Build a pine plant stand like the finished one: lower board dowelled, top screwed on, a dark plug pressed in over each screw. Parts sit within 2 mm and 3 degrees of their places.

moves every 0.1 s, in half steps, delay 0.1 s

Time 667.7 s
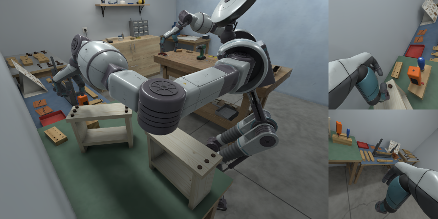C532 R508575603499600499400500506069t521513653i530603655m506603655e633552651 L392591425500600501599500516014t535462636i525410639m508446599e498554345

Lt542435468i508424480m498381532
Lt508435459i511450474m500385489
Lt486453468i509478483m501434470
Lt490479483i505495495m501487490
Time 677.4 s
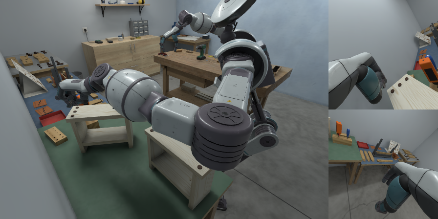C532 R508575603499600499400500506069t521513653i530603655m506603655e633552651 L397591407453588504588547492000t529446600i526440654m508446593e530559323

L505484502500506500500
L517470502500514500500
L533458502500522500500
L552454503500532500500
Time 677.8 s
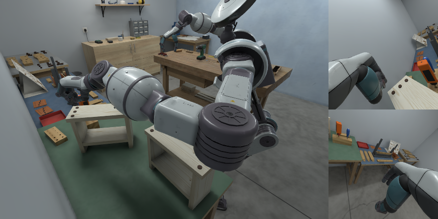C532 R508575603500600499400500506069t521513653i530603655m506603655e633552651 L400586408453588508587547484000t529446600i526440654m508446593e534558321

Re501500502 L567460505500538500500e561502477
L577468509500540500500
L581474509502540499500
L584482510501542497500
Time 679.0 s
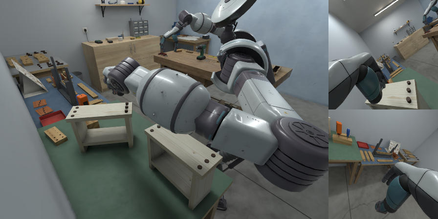C532 R508575603499600499400499506069t521513653i530603655m506603655e633553651 L448580415473588539547547426000t529446600i526440654m508446593e566563313

L535538505501526497500
L520542503501518497500
L510542501501512497500
L503532501
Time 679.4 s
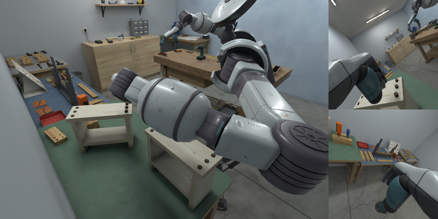C532 R508575603499600499400500506069t521513653i530603655m506603655e633553651 L453588415479588542537547420000t529446600i526440654m508446593e567565313

L501524502
L500512500
hold
hold
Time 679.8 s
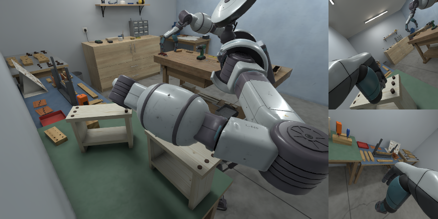C532 R508575603499600499400500506069t521513653i530603655m506603655e633552651 L454591416480588543537547420000t529446600i526440654m508446593e567565313

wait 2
L501516502
L501532502499500498500
L503542501
L502538499
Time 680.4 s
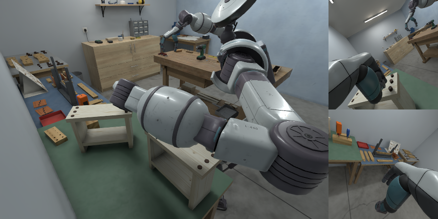C532 R508575603499600499400500506069t521513653i530603655m506603655e633552651 L454596416481589542537546420000t529446600i526440654m508446593e567565313

L500530500
L500520500
L501516502
L500516500
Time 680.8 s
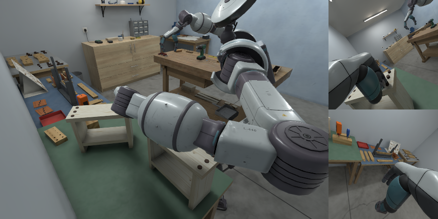C532 R508575603499600499400500506069t521513653i530603655m506603655e633552651 L454601416481588542537547420000t529446600i526440654m508446593e568565313

L500524500
L500532500
L500538500
L498540501
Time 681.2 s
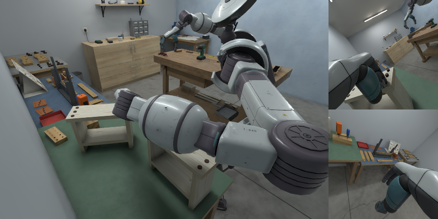C532 R508575603499600499400499506069t521513653i530603655m506603655e633552651 L454603416480588543537547420000t529446600i526439654m508446593e568565313

L499544503
Li501504499
L496530505
L495512507i501507498
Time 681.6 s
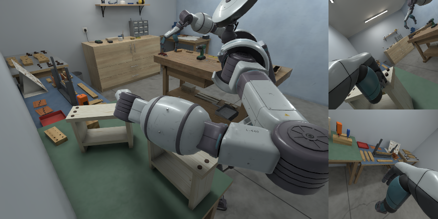C532 R509575603499600499400499506069t521513653i530603655m506603655e633553651 L455603415480588543537548420000t529445600i525436655m508446593e569565313

L495488507
L498466508i501507498
L497462523i501505498
L496472537i500501500e473494501
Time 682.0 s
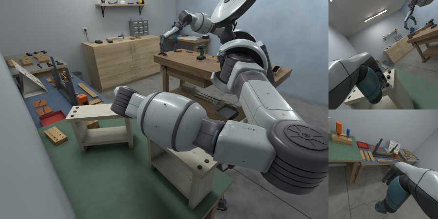C532 R508575603500600499400500506069t521513653i530603655m506603655e633553651 L454598417481589542537546420000t529446600i526443653m508446593e566564314

L495494544e470496503
L494506538i500499500e474498503
L494518522
L497520506i500498501
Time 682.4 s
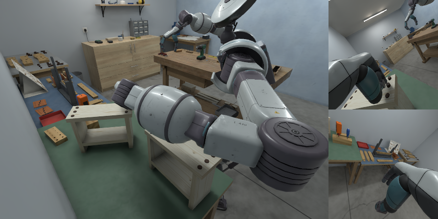C532 R508575603500600499400500506069t521513653i530603655m506603655e633553651 L452598425481589542537546419000t529445600i526443652m508446593e561563314

L502518499i500501500
L502516499i500499500
L500520500
L498526501
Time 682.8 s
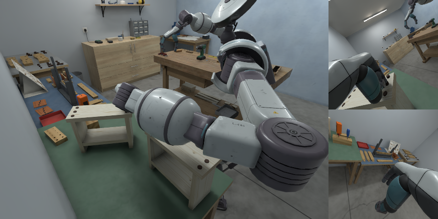C532 R508575603499600499400499506069t521513653i530603655m506603655e633553651 L453601425481588543537547420000t529445600i526439654m508446593e561563314

L498534501i499497501
L500540500i500503499
L500542500i500504499
L499542503i501506498
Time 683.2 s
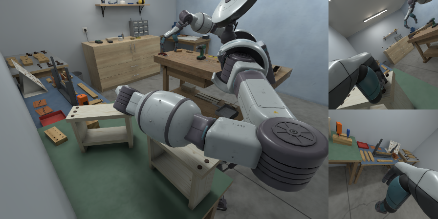C532 R509575603499600499400499506069t521513653i530603655m506603655e633553651 L453603424480588543537548420000t529445600i525435655m508446593e562563314

L496538505
L494528506i501508497
L496504505i501509497
L497480506496500498500
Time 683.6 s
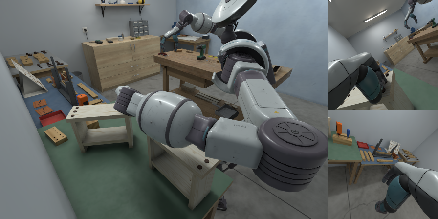C532 R508575603499600499400500506069t521513653i530603655m506603655e633553651 L453602425481588543537547420000t529445600i526439654m508446593e562563314

L497466515i501508497
L498460524i500503499
L497476539i499498501
L493496545i499496502
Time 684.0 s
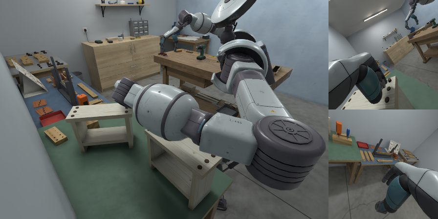C532 R508575603499600499400499506069t521513653i530603655m506603655e633553651 L452596429481589542538546420000t529445600i526443652m508446593e558562315

L494514533
L494522515
L499522503
L500516500
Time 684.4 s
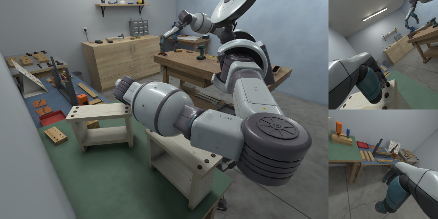C532 R508575603500600499400500506069t521513653i530603655m506603655e633553651 L451600434481589542538546420000t529445600i526439654m508446593e554561315

L502516499
L500520500
Re501500502 L500528500e500508500
L500536500
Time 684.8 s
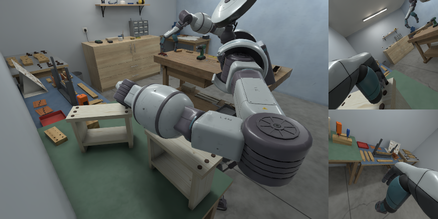C532 R508575603499600499400499506069t521513653i530603655m506603655e633553651 L451602434481589542537547420000t529445600i525438654m508446593e554561315

L500538500i501503499
L500544500i501504499
Li501506498
L496538505i501507498
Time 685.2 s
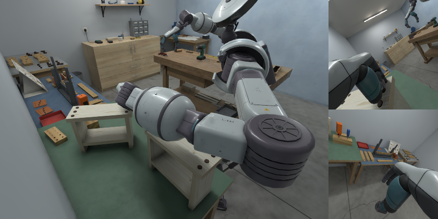C532 R509575603499600499400499506069t521513653i530603655m506603655e633553651 L452603433479588543537548420000t529445600i525435655m508446593e555562315

L494518506i501509497
L496496505i502509497
L498470504i502509497
L501448502i501508497
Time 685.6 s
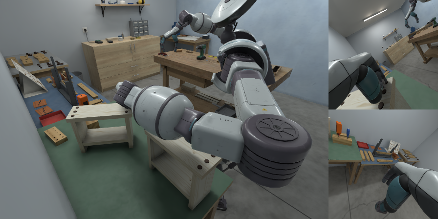C532 R508575603500600499400500506069t521513653i530603655m506603655e633553651 L451601434481589542537547420000t529445600i527443653m508446593e554562315

L503442501i500503499
L503452501i500499500
L500474500i500498501
L497490499i500499500
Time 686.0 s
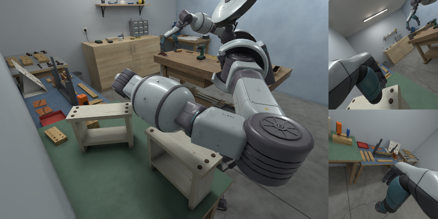C532 R508575603499600499400499506069t521513653i530603655m506603655e633553651 L451591434481589542537546420000t529446600i526441653m508446593e554561315

hold
hold
Li500499501
hold
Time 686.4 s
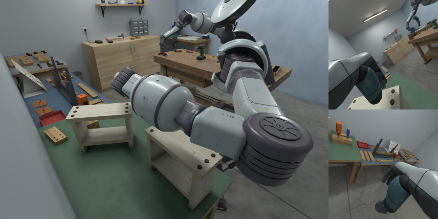C532 R508575603499600499400500506069t521513653i530603655m506603655e633553651 L451591433481589542537546420000t529446600i526441654m508446593e554561315

hold
hold
Li500501500
hold
L500494500i500501500
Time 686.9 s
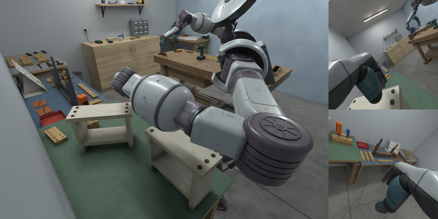C532 R508575603499600499400500506069t521513653i530603655m506603655e633553651 L451591433481589542537546420000t529445600i526440654m508446593e554561315

L500482500
L501460502
L503440501
L503418501e488504500
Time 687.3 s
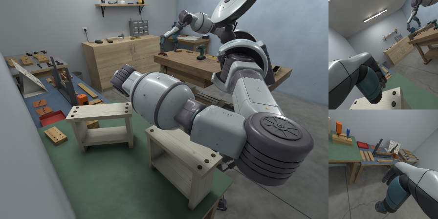C532 R508575603499600499400500506069t521513653i530603655m506603655e633553651 L451585434481589542537546420000t529445600i526440654m508446593e553560316

L502406499
L500400500
L500406500
L501422502
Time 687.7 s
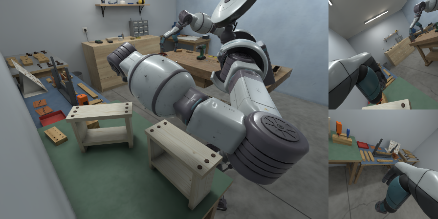C532 R508575603499600499400500506069t521513653i530603655m506603655e633553651 L451566433481589542538546420000t529445600i526440654m508446593e549560316

L503442501
L502464499
L500480500
L498492501
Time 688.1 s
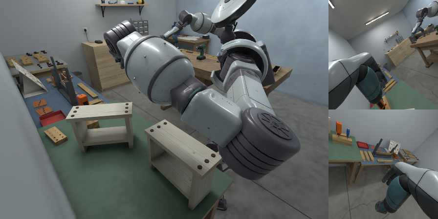C532 R508575603499600499400500506069t521513653i530603655m506603655e633553651 L452555433481589542538546420000t529445600i526440654m508446593e547559317

hold
L500500500
hold
Li499500500
Lt500500509i499490503m500500505
Lt498509534i498475505m499498524
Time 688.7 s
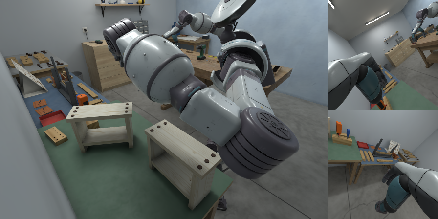C532 R508575603499600499400500506069t521513653i530603655m506603655e633553651 L451555434481589542538546420000t529445600i526439654m508446593e547559317

Lt494538552i500449503m498473550
Lt493560540i503442497m498433552
Lt495556516i506460495m499437532
Lt498531500i505481496m500460508
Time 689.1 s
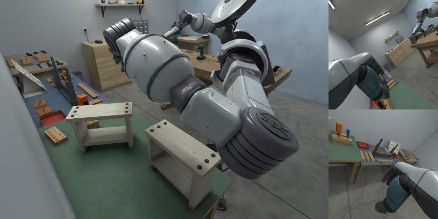C532 R508575603499600499400500506069t521513653i530603655m506603655e633553651 L451555434481589542538546420082t523492654i526381656m506400653e547559317

Lt499513497m500481500
hold
hold
hold
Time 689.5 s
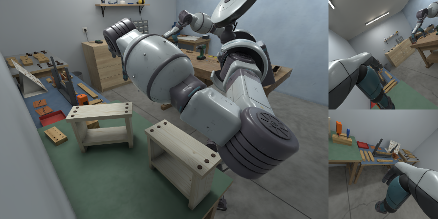C532 R508575603499600499400500506069t521513653i530603655m506603655e633553651 L451555434481589542538546420120t521513652i530372654m506370655e547559317

hold
hold
hold
hold
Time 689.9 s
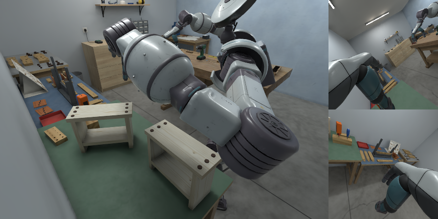C532 R508575603499600499400500506069t521513653i530603655m506603655e633553651 L451555434481589542538546420120t521513652i530372654m506370655e547559317

hold
hold
hold
hold
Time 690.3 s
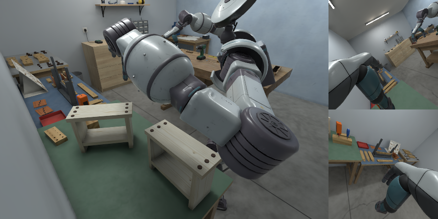C532 R508575603499600499400500506069t521513653i530603655m506603655e633553651 L451555434481589542538546420120t521513652i530372654m506370655e547559317

done
